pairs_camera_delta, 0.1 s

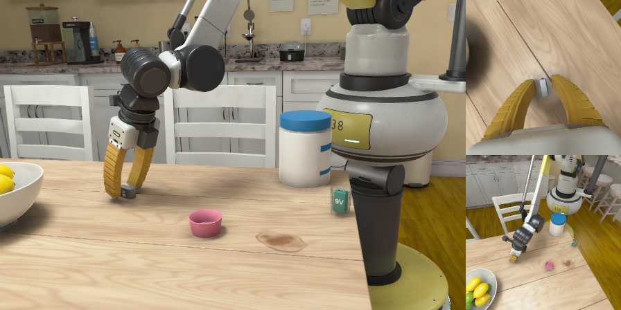R -226 69 850, -28 83 48, 58 -25 78, 36. Camera 327, -3 -96 -29

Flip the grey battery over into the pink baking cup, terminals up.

position x=-2 y=+1 z=+2 rotation rx=-5.3 ry=+2.4 rz=-7.3 grip=-1
